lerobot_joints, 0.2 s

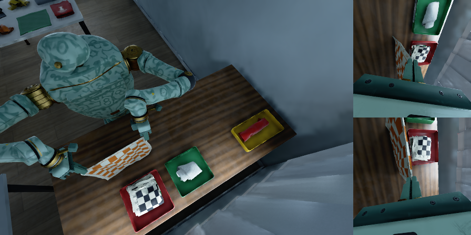R joints 132 54 -102 119 -106 86 -57, 493 -186 308, 35 22 -91, 92 10 37, 2. L joints 100 34 -64 116 126 -127 26, 491 106 306, 35 -14 -92, 92 -10 37, 2. Torso joints 256. Base. Camera 757 117 1005, -37 21 -91, 50 87 0
{"right_j1.pos": 131.9, "right_j2.pos": 53.9, "right_j3.pos": -102.1, "right_j4.pos": 119.5, "right_j5.pos": -106.4, "right_j6.pos": 85.9, "right_j7.pos": -57.0, "right_grip.pos": 2, "left_j1.pos": 99.9, "left_j2.pos": 34.1, "left_j3.pos": -63.9, "left_j4.pos": 116.5, "left_j5.pos": 125.7, "left_j6.pos": -126.8, "left_j7.pos": 26.1, "left_grip.pos": 2, "t1.pos": 255.8, "forward.pos": 0.0, "left.pos": 0.0, "turn_left.pos": 0.0}

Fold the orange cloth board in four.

{"right_j1.pos": 132.7, "right_j2.pos": 54.5, "right_j3.pos": -104.1, "right_j4.pos": 121.1, "right_j5.pos": -103.9, "right_j6.pos": 86.4, "right_j7.pos": -56.2, "right_grip.pos": 3, "left_j1.pos": 99.9, "left_j2.pos": 35.1, "left_j3.pos": -65.3, "left_j4.pos": 117.8, "left_j5.pos": 128.7, "left_j6.pos": -125.9, "left_j7.pos": 28.1, "left_grip.pos": 3, "t1.pos": 256.7, "forward.pos": 0.0, "left.pos": 0.1, "turn_left.pos": 0.0}
